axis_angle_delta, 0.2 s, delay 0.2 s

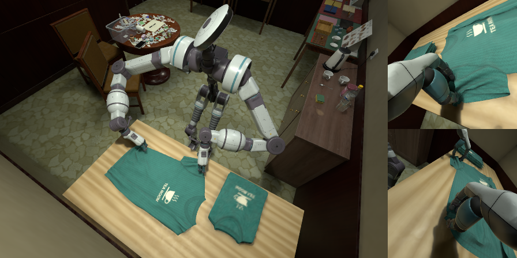R 595 -241 821, -1 0 -100, 1 100 0, 29, tips 21 33 153, 30 83 154, 6 83 154. L 499 211 822, -1 0 -100, -85 -53 0, 42, tips 21 -27 153, 30 -89 155, 6 -90 154. Base. Camera 985 370 2012, -51 -24 -83, -49 87 5

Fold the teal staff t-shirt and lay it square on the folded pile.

right position: 0.0 0.0 -0.4; rotation: -0.88 0.46 0.09 0.4; gripper: 0.5; thumb: 0.1 1.6 -0.4; index: 0.0 -1.0 -0.3; middle: 0.0 -0.5 -0.2
left position: 0.1 0.1 -0.3; rotation: 0.99 -0.10 0.13 0.2; gripper: 0.8; thumb: 0.1 -2.1 -0.4; index: 0.0 1.5 -0.3; middle: 0.0 0.8 -0.2
base: 0.0 0.0 0.0
